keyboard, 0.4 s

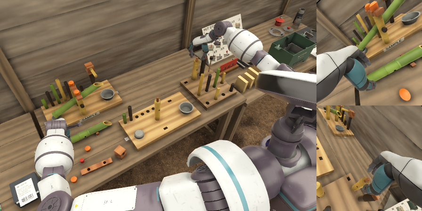R 266 972 1262, 0 100 0, -89 0 45, 51, tips 21 22 153, 30 93 155, 6 94 154. L -494 1121 740, 1 100 1, 54 0 -84, 62, tips 21 -17 153, 30 -99 155, 5 -99 155. Base. Camera 1985, 1 76 65, 100 -1 0

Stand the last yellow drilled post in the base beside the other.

R> f40 w1
